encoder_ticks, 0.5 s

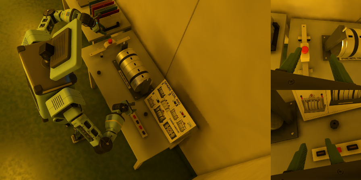R joints 38 66 -57 118 22 -54 -116, 456 -337 111, 66 2 -75, 1 -100 -2, 42. L joints 67 60 -47 121 -123 79 40, 505 287 335, 64 -14 -76, -20 -98 1, 65. Torso joints 510. Base. Camera 3 -855 1826, 28 34 -90, 87 -48 9
2482,2804,1397,3395,2301,1438,727,42,2808,2734,1519,3426,653,2943,2503,65,510,0,0,2048

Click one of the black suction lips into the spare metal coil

2476,2790,1384,3384,2298,1422,718,42,2804,2735,1514,3430,644,2954,2515,65,510,0,0,2048
